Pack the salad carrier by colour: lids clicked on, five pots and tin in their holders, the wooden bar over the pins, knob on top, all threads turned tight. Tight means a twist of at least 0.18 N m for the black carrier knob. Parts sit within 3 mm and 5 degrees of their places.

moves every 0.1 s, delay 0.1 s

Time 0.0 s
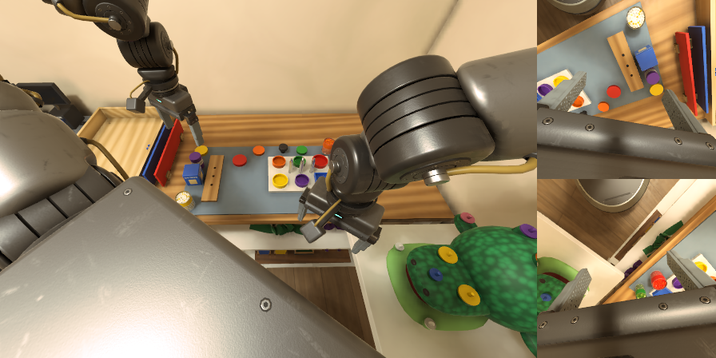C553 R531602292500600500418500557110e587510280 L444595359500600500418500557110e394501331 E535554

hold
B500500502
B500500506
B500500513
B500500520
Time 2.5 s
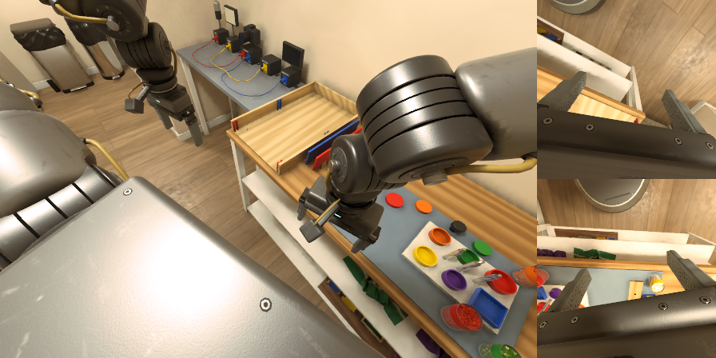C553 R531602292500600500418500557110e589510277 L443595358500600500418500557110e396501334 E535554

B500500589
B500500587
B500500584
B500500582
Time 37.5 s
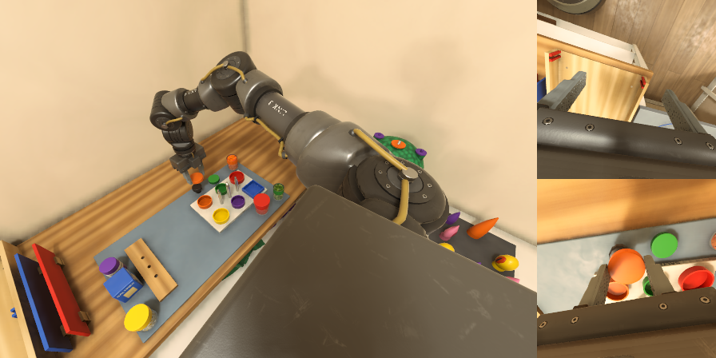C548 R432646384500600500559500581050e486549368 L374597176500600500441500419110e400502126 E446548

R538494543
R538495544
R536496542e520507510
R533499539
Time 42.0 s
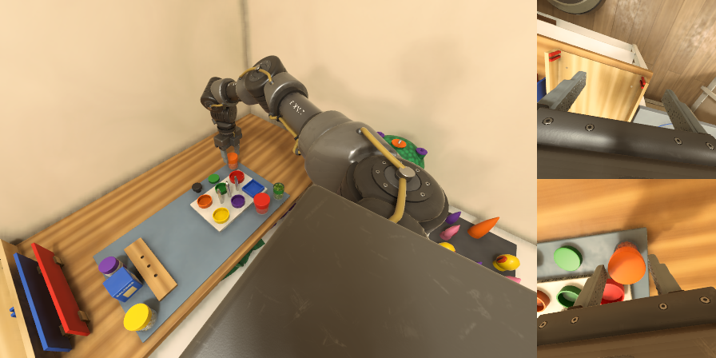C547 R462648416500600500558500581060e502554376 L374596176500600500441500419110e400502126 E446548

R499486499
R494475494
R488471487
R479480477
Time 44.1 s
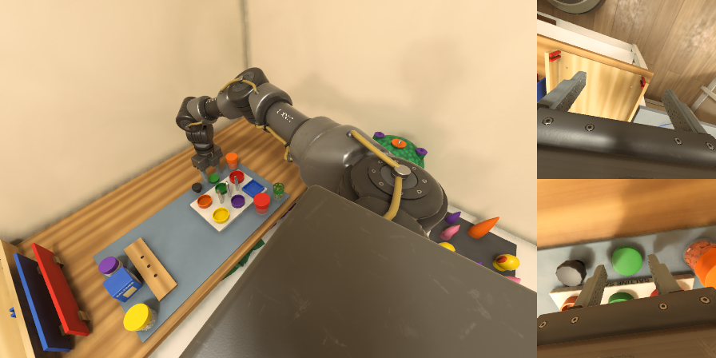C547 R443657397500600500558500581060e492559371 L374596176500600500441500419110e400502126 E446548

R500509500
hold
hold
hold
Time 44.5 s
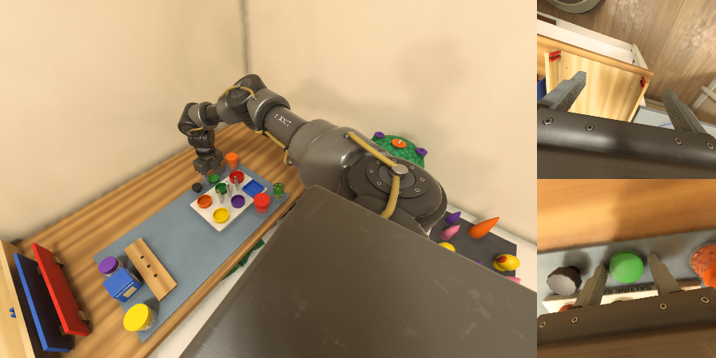C547 R443661397500600500558500581060e491562370 L374596176500600500441500419110e400502126 E446548

R500500500500500500473
hold
hold
hold
hold
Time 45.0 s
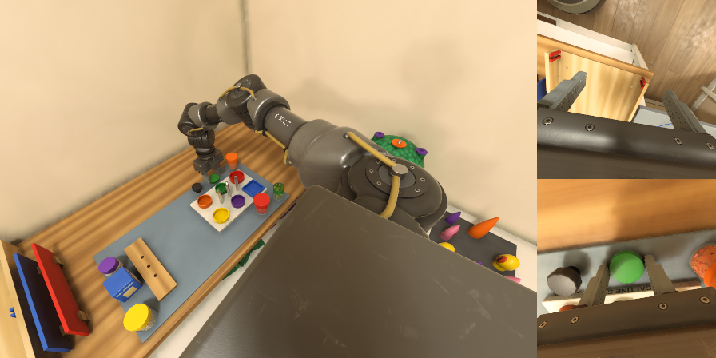C547 R443661397500600500558500581046e491562370 L374596176500600500441500419110e400502126 E446548

hold
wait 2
R501493500
R502484500
R505471499
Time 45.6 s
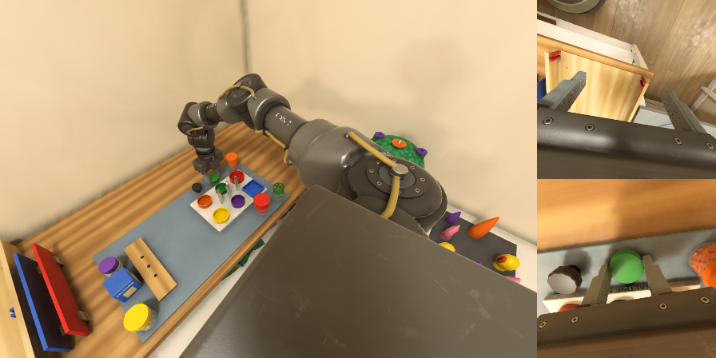C548 R443660397500600500558500581046e491561371 L374596176500600500441500419110e400502126 E446548

R511462496
R520456493
R531457490
R540465487e547472514
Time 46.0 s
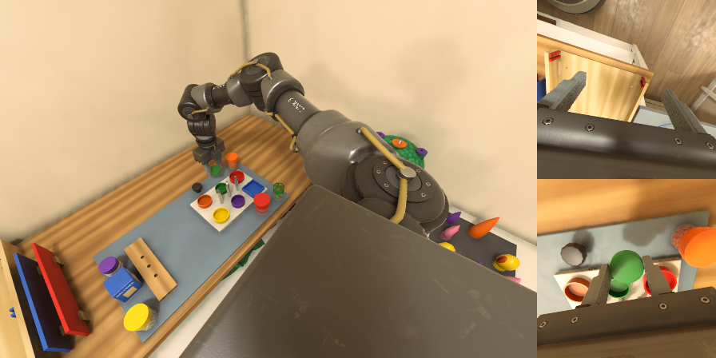C547 R449645395499600500558500581046e500552375 L374596176500600500441500419110e400502126 E446548

R547474485
R552483483
R554489483
R555495482
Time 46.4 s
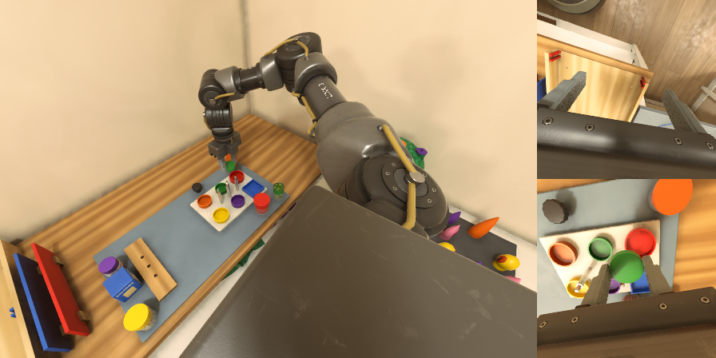C547 R467635389499600501558500581046e520543380 L374596176500600500441500419110e400502126 E446548

R555499482
R555502482
R555504482
R553506483e551506493
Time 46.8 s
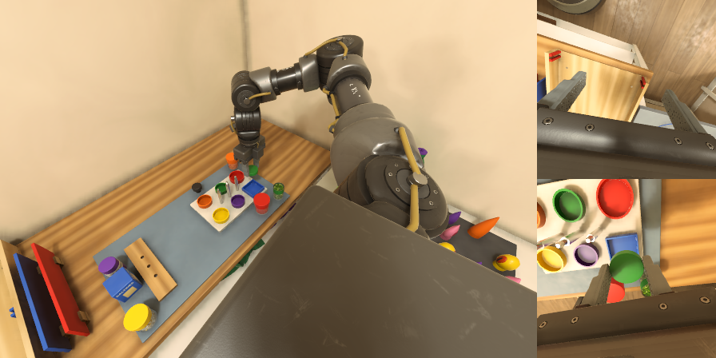C547 R488634382499600500558500581046e542544381 L374596176500600500441500419110e400502126 E446548

R551510483
R543514486
R534518488500501499500
R520516494
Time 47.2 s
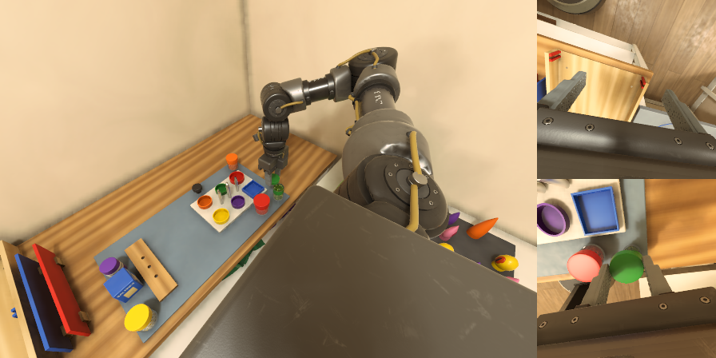C547 R507640376499600500558500581046e561549378 L373597176500600500441500419110e399503126 E446548

R510514497
hold
hold
R499500500
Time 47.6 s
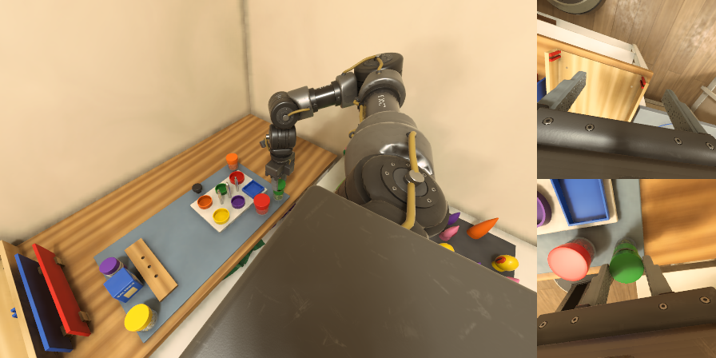C548 R511644374500600500559500581046e566551376 L374597176500600500441500419110e400502126 E446548

hold
hold
R500502500
R499504500
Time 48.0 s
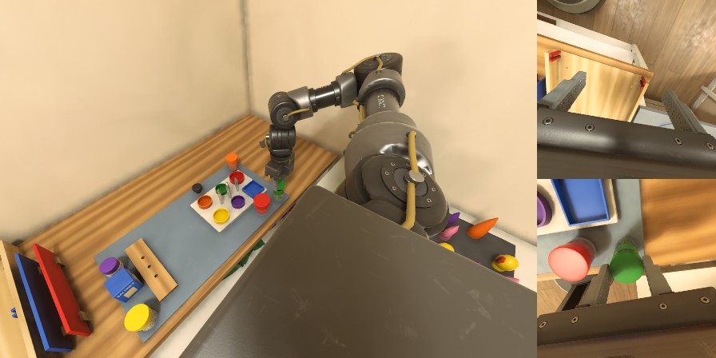C547 R511644374500600500559500581046e566551376 L374597176500600500441500419110e400503126 E446548

R500505500
R500505500
R500506500
R500506499
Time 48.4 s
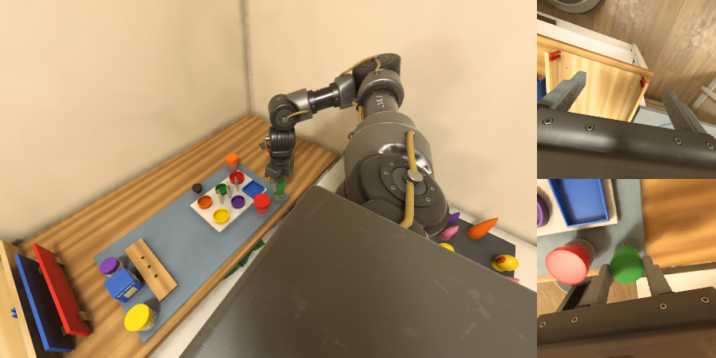C547 R511646374500600500559500581046e565552377 L374597176500600500441500419110e400502126 E446548

R500506500
R500505500
R500504500
hold
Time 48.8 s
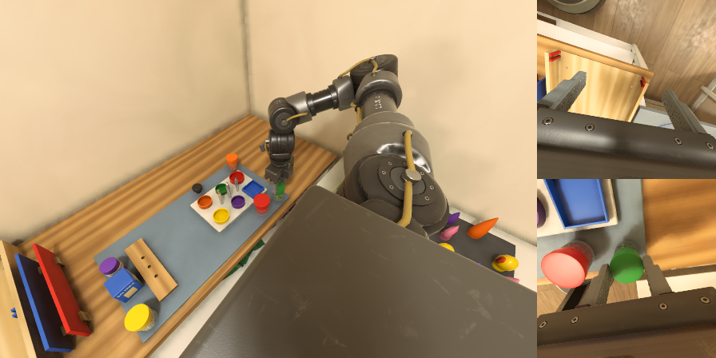C547 R511649374500600500559500581046e564552377 L374597176500600500441500419110e400502126 E446548

hold
R500504500
R501508500
R501511500
R501513500
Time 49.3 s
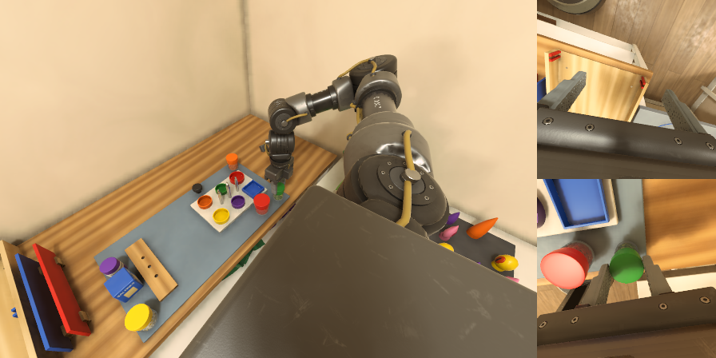C547 R510649375500600500559500581046e564553377 L373597176500600500441500419110e400503126 E446548

hold
hold
R501504500
R501497500
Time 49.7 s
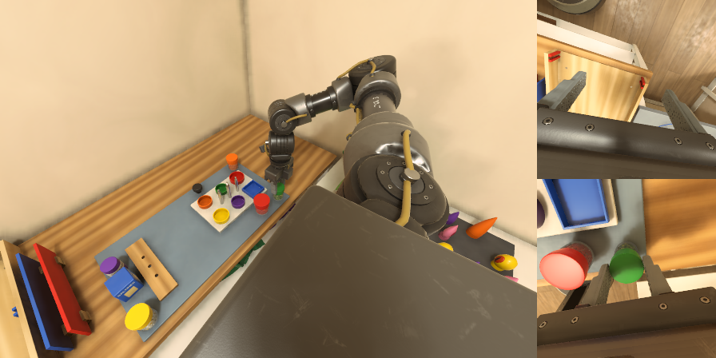C547 R510649375500600501559499581046e564553378 L373598177500600500441500419110e399503127 E446548

R500492500
R496486500
R488476500
R478467501e482484504
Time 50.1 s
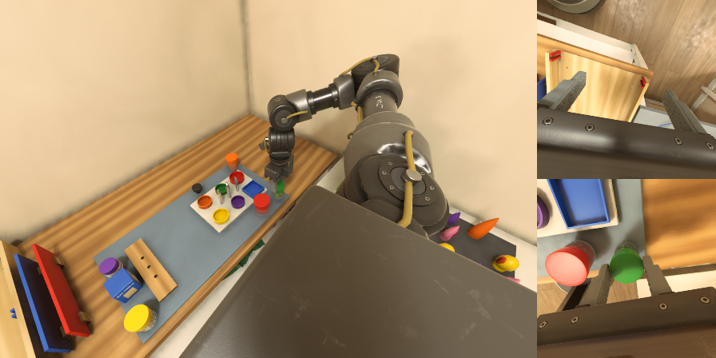C548 R510646374500600500559500581046e565552376 L373597176500600500441500419110e400502125 E446548

R466462503
R459464504
R454466505e458474507
R453469505e454471504
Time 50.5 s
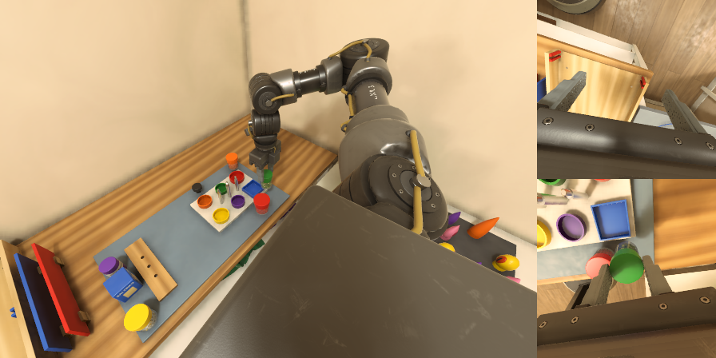C548 R499633375500600500559500581046e555545379 L374597176500600500441500419110e400502126 E446548

R451470505e453469501
R451473504e451469497
R449476504
R449481505
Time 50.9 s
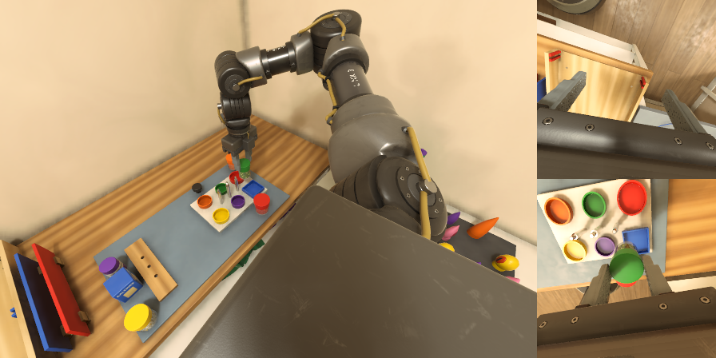C547 R477620378500600500559500581046e537533380 L374597176500600500441500419110e400502126 E446548

R450493505
R454508505
R466528504
R480542503
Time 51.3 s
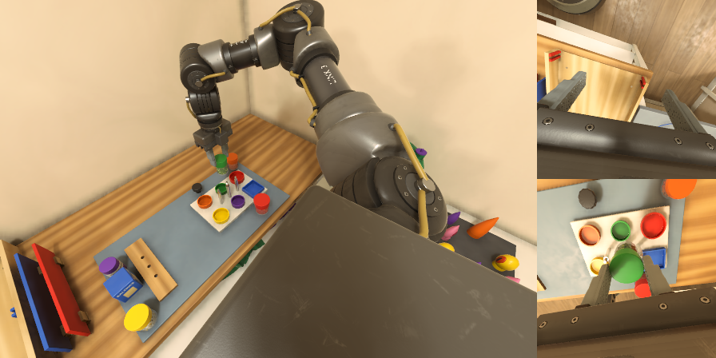C547 R458619380501600500559500581046e517529377 L374597176500600500441500419110e400502126 E446548

R493546501
R499541500
R502529500
R501518500
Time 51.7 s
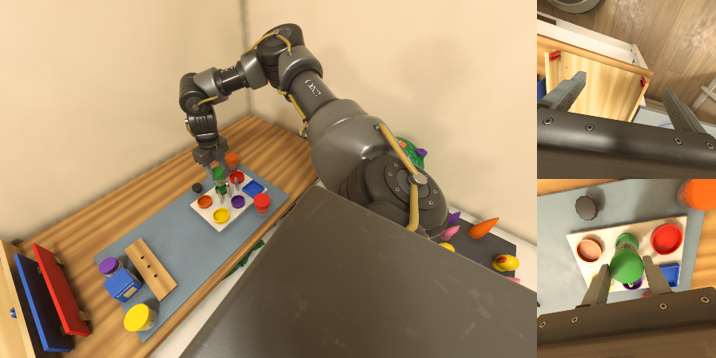C548 R454636380500600500559500581046e509539377 L374597176500600500441500419110e400502126 E446548

R500508500
hold
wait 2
R501500500
R500502500
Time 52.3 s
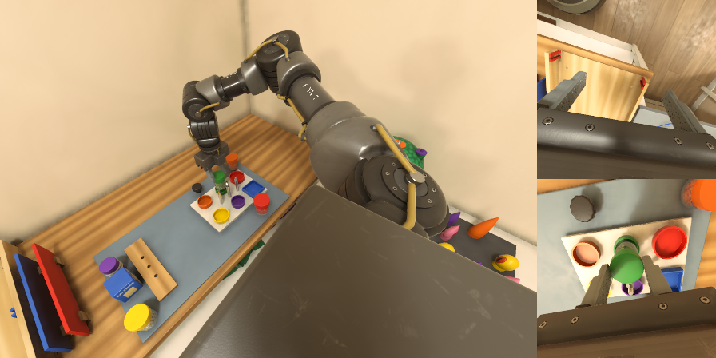C547 R455639380500600500559500581046e509542378 L374597176500600500441500419110e400502126 E446548

R500504500
R500505500
R500505500
R500506500
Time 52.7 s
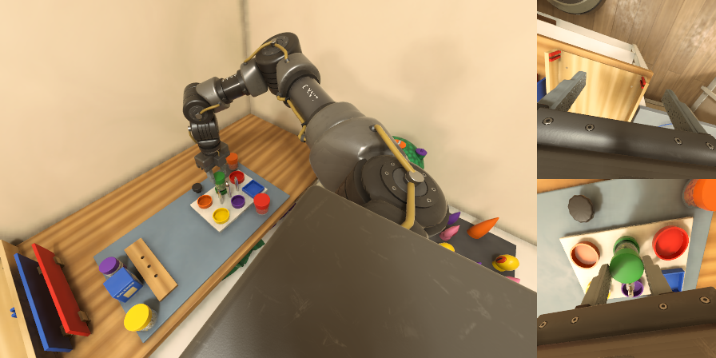C547 R455641380500600500559500581046e509543378 L374597176500600500441500419110e400502126 E446548

R500506500
R500506500
R500506500
R500506500
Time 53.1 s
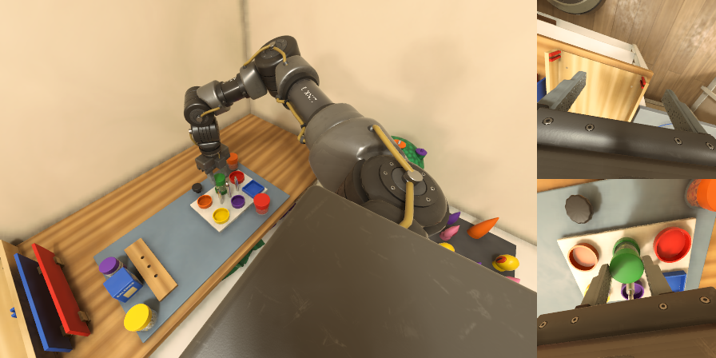C547 R455643380500600500559500581046e508544378 L374597176500600500441500419110e400502126 E446548

R500506500
R500505500
hold
hold
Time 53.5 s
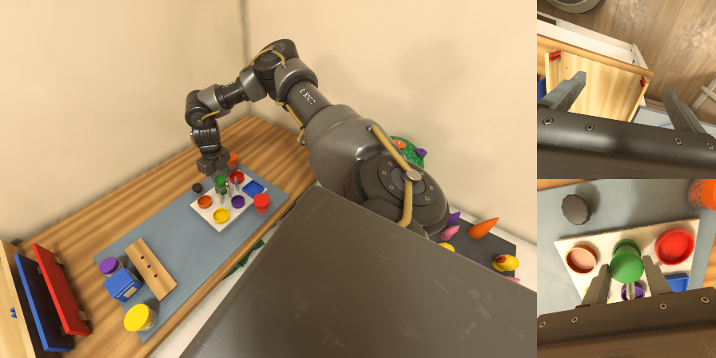C548 R455645380500600500559500581046e508546378 L374597176500600500441500419110e400502126 E446548

R501500499500500500510
hold
hold
R500500500
hold
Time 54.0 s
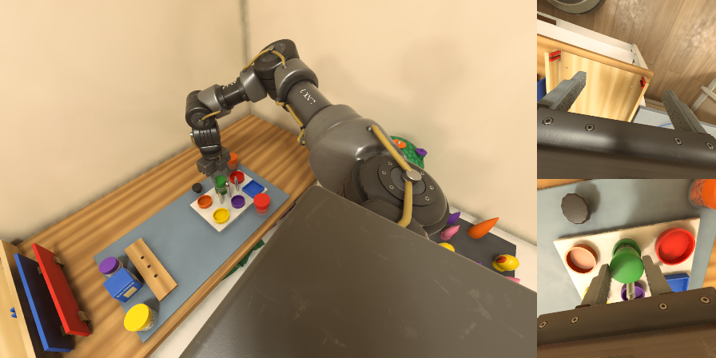C547 R455645380500600500559500581046e508546378 L374597176500600500441500419110e400502126 E446548

hold
hold
hold
R499492499
R497484497
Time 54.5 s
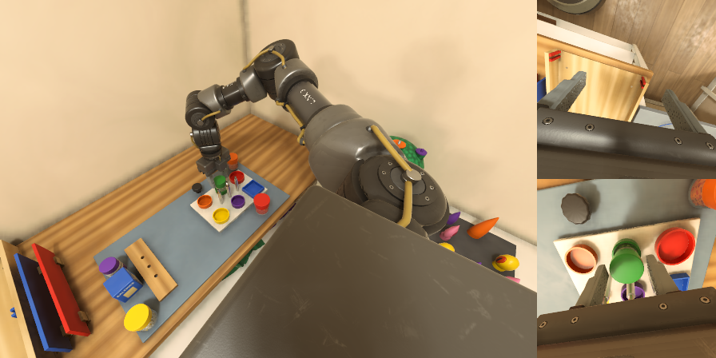C547 R455645380500600500559500581056e508546378 L374597176500600500441500419110e400502126 E446548

R489473488
R481469477
R471473465
R465484459
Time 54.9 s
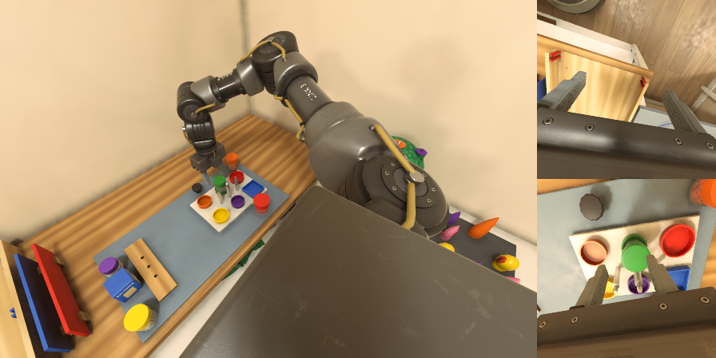C548 R451637375500600500559500581056e506541376 L373597176500600500441500419110e400502126 E446548

R460494455
R460499454e456500479
R460502454e456499476
R461503454
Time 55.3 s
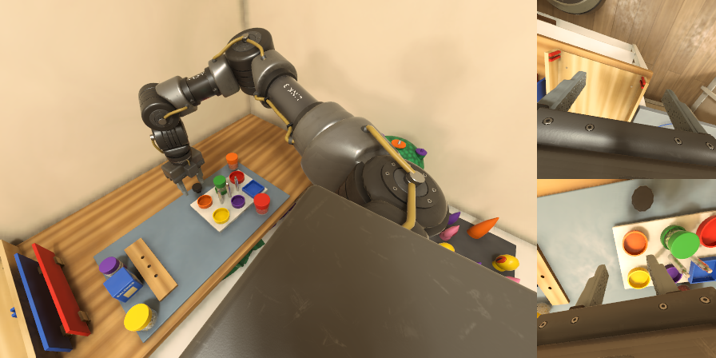C547 R436632359500600500559499581056e491540370 L374597176500600500441500419110e400502126 E446548

R461504454
R461504454
R460504454
R461504454
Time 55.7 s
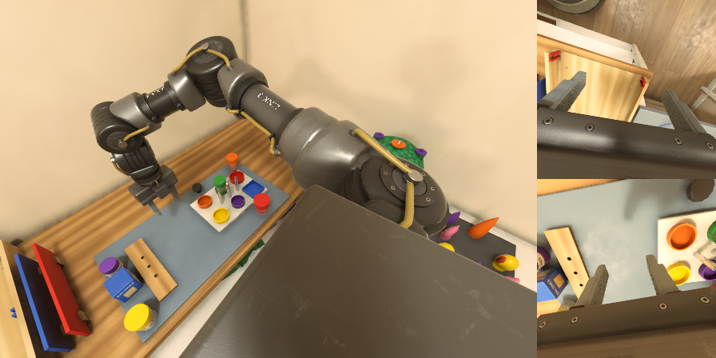C547 R421634341501600500559499581056e473541358 L374597176500600500441500419110e400502126 E446548

R460504453
R461504454
R461505455
R462506456
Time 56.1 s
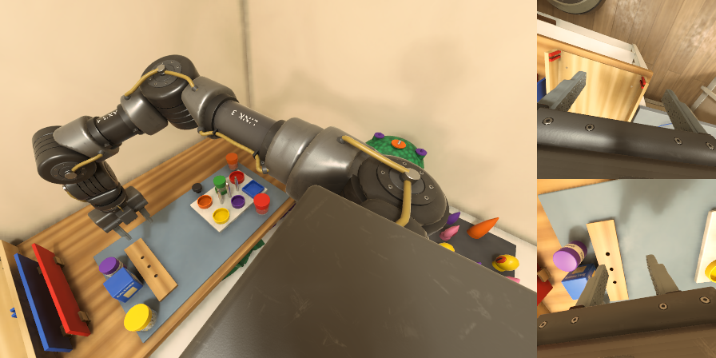C547 R407635325501600500559500581056e458544342 L374597176500600500441500419110e400502126 E446548

R465508459
R471509467
R481509478
R489509487
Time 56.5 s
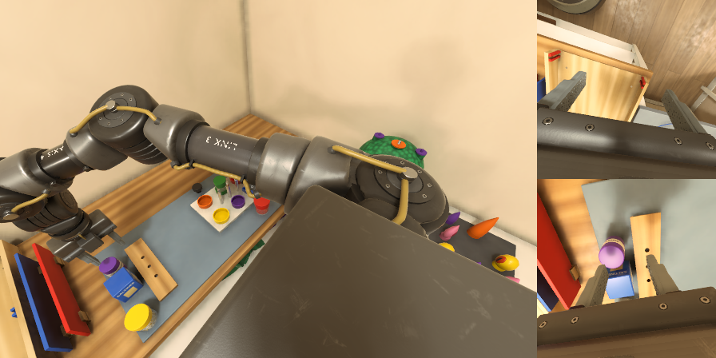C547 R391638307501600500559499581056e447549322 L374597176500600500441500419110e400502126 E446548

hold
R499502499
R500500501
hold
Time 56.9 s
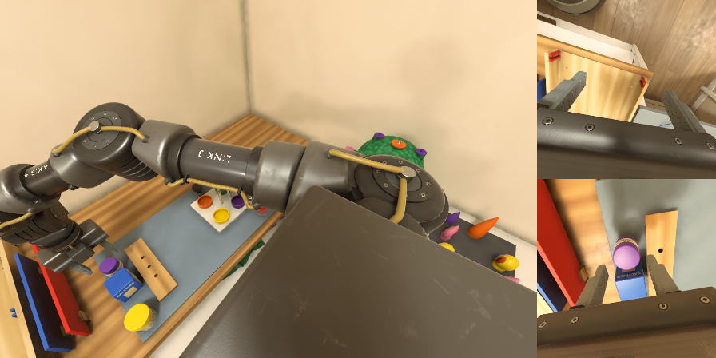C547 R388641303500600500559500581056e444551316 L374597176500600500441500419110e400502126 E446548

hold
R500507500
R500514501
R500520501
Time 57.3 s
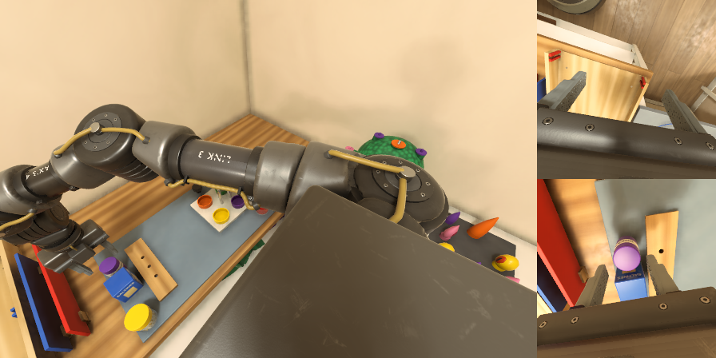C547 R388642303500600500559500581056e444552316 L374597176500600500441500419110e400502126 E446548

R500519500
R500514500
R500509500
R500504500
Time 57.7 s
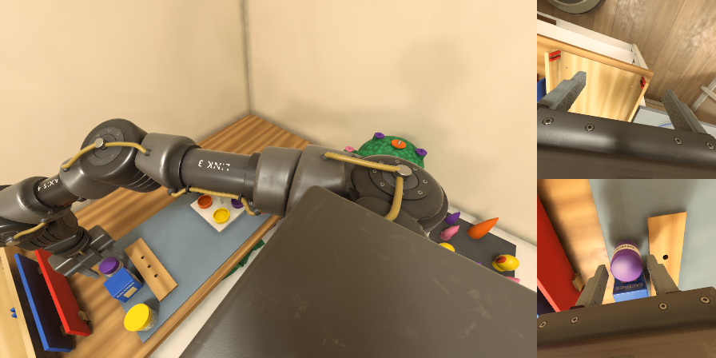C547 R388649303500600500559500581056e444557314 L374597176500600500441500419110e400502126 E446548

hold
hold
R500500501500500500481
hold
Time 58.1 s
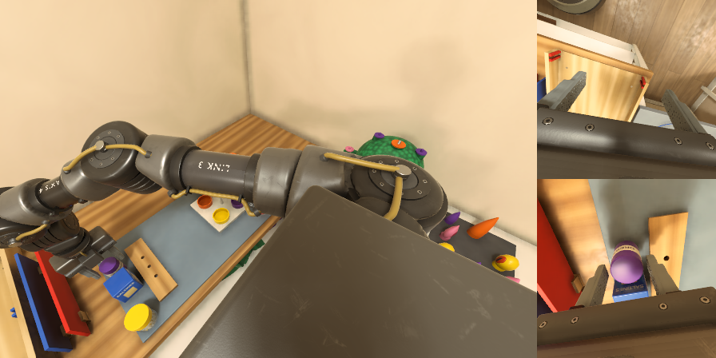C547 R388650303500600500559500581056e444558314 L374597176500600500441500419110e400502126 E446548

R500500500
hold
hold
R500500500500500500493
R500500500500500500504
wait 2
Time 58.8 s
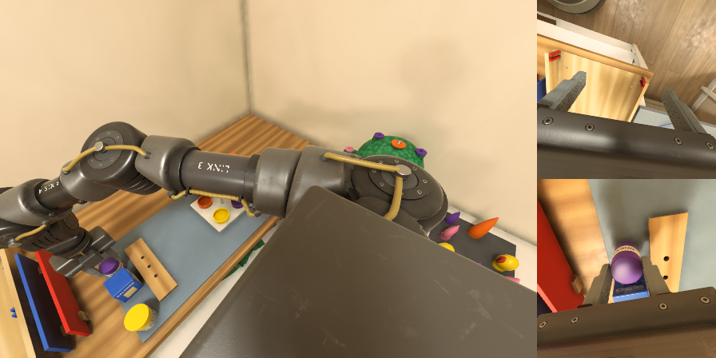C547 R388650303500600500559499581043e444558314 L374597176500600500441500419110e400502126 E446548

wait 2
R501493500
R501484500
R501468501
R504456503
R515453511e512460529
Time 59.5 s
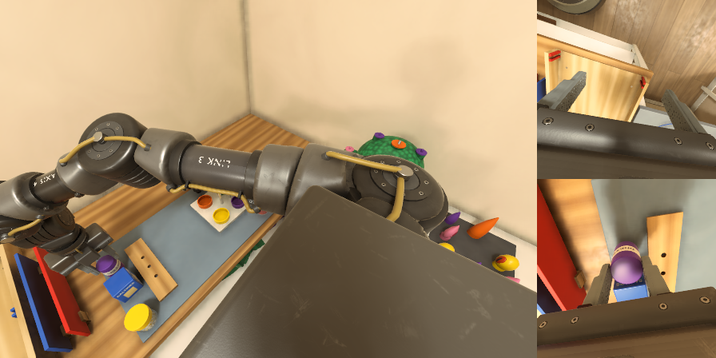C547 R388644303500600500559499581043e444554316 L374597176500600500441500419110e400502126 E446548

R528460520e521459543
R540475529499500500500e529466553
R546488534
R549495536
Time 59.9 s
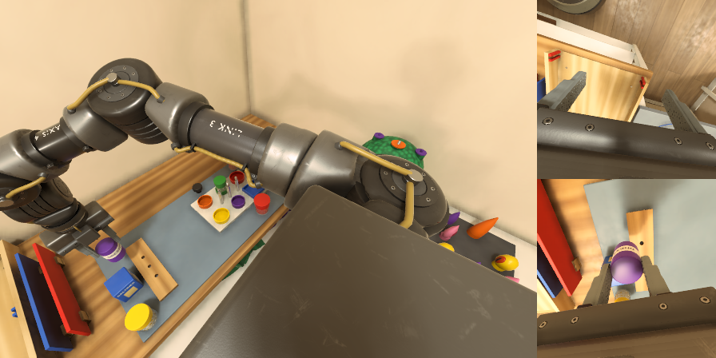C547 R397629310499600501559500581043e452539331 L374597176500600500441500419110e400502126 E446548

R549497535
R549499535
R549499535
R549498535
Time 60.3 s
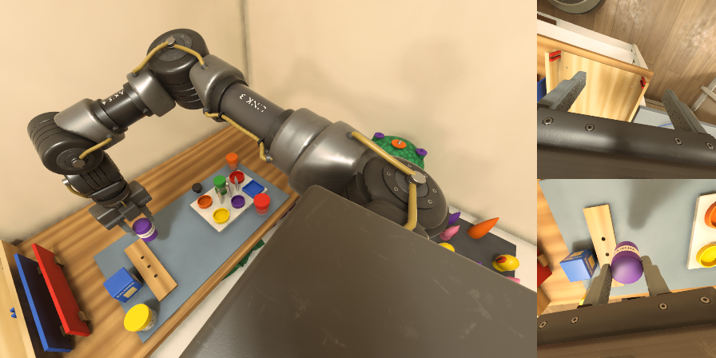C547 R416627324499600500559500581043e467535351 L374597176500600500441500419110e400502126 E446548

R549498536e545494535
R548498535e546494531
R548498535e549494529
R549498535
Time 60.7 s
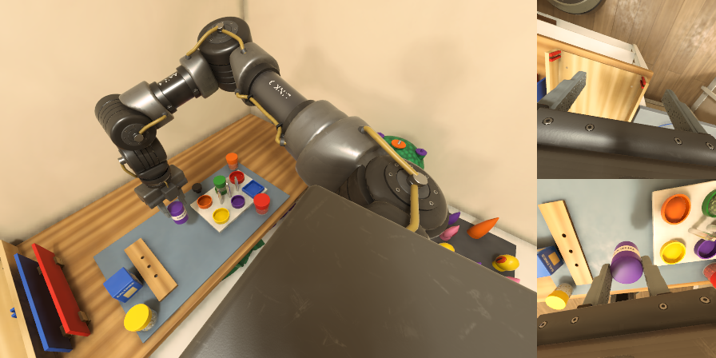C548 R433627336500600500559500581043e484534365 L374597176500600500441500419110e400502126 E446548

R549498535
R549498535
R548500535
R547507534
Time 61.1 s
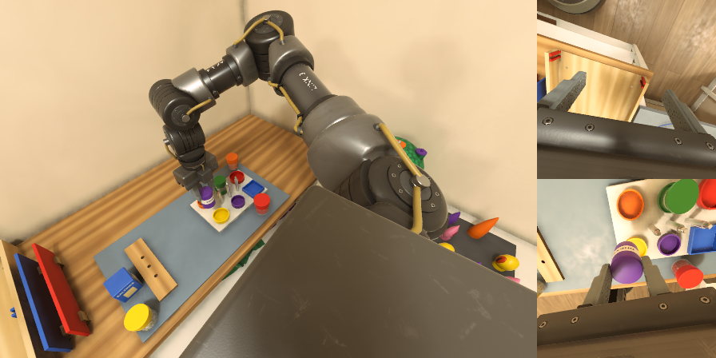C547 R454626351500600500559500581043e505533375 L374597176500600500441500419110e400502126 E446548

R543515531
R531526522
R517532513
R506529505
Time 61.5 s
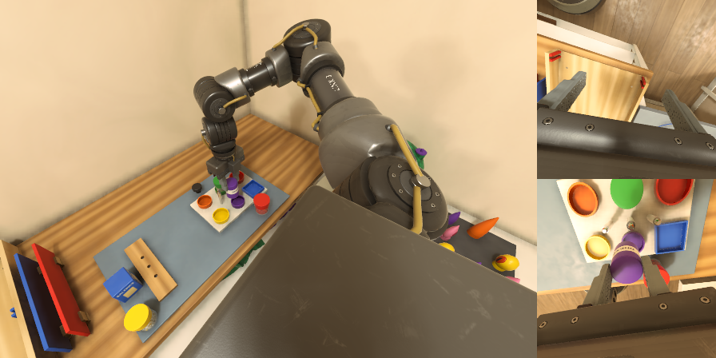C547 R470630362500600500559501581043e524538380 L373597176500600500441500419110e400502126 E446548

R501519501
R500508500
R500502500
hold
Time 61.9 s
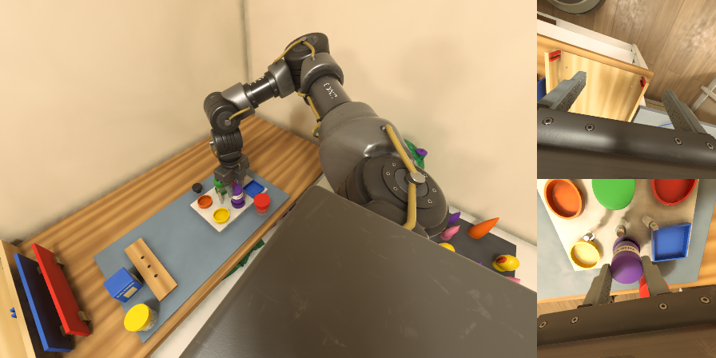C548 R473640364500600500559500581043e525543381 L374597176500600500441500419110e400502126 E446548

hold
hold
R500500499
R500502499
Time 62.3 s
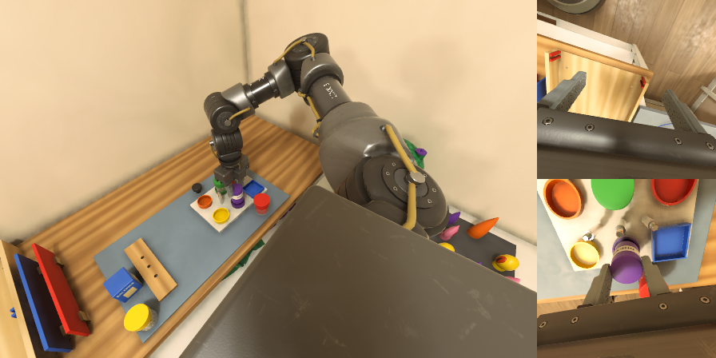C548 R473640365500600500559500581043e524544381 L374597176500600500441500419110e400502126 E446548

R500503499
R500505500
R500506500
R501506500
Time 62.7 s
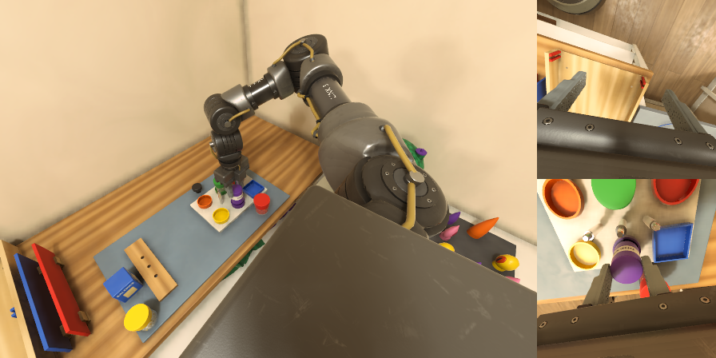C547 R472641364500600500559500581043e524544381 L374597176500600500441500419110e400502126 E446548

R500505500
R500506500
R500506500
R500506500
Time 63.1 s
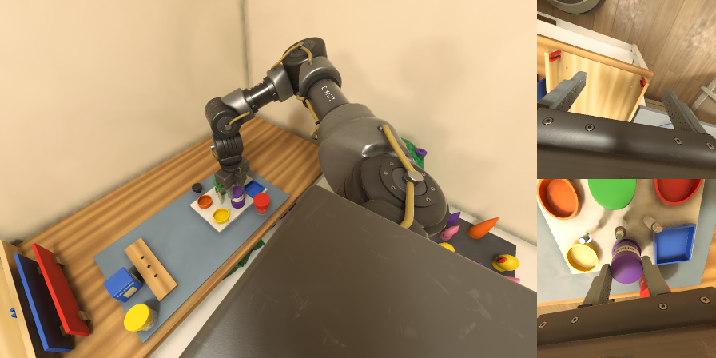C547 R473643364500600500559500581043e523546381 L374597176500600500441500419110e400502126 E446548

R500506500
R500505500
hold
hold
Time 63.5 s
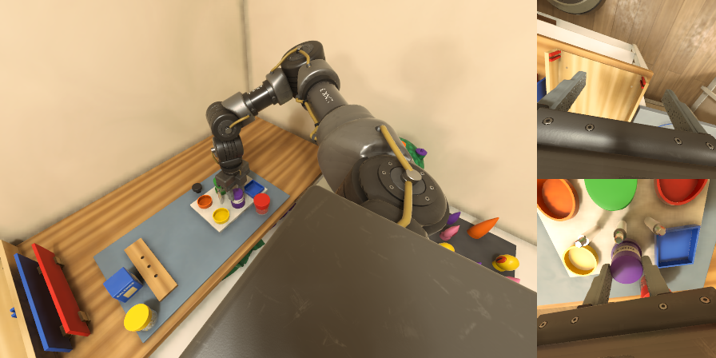C548 R473646364500600500559500581043e523547381 L374597176500600500441500419110e400502126 E446548

R500501500500500500510
hold
hold
hold
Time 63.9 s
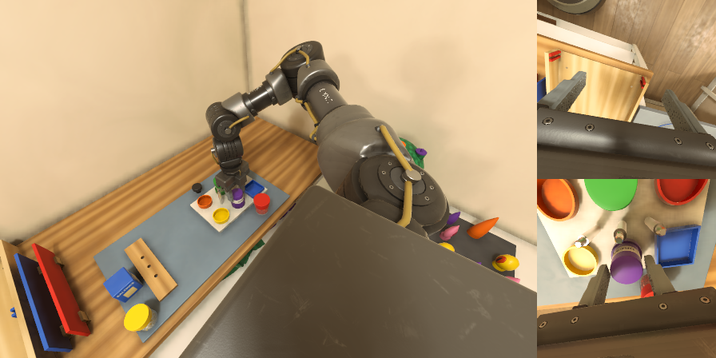C547 R472646364500600500559500581053e523548381 L374597176500600500441500419110e400502126 E446548

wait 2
R501493500
R500485499
R496472493
R491465484
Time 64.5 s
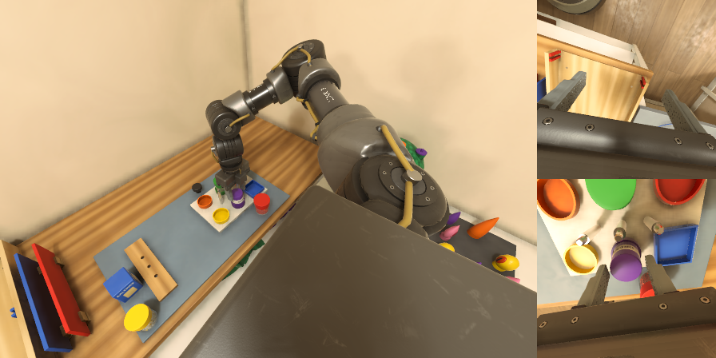C548 R473644364500600500559500581053e524546381 L374597176500600500441500419110e400502126 E446548

R483470470
R477482458e462486491
R472494450e449491487
R471500448500500500515
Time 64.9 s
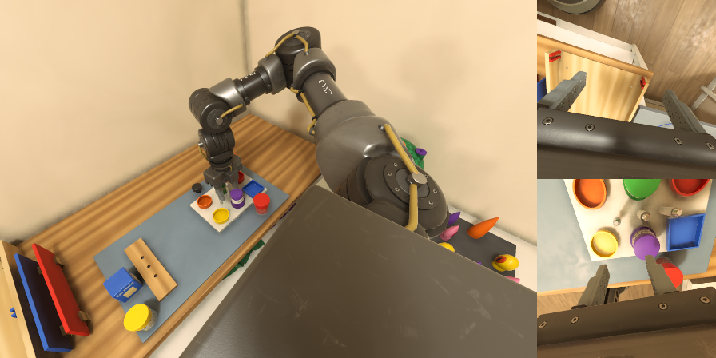C547 R467633354500600500559500581053e516540379 L373597176500600500441500419110e400502126 E446548

R471503447
R473503448
R472502448
R472503448e447501470
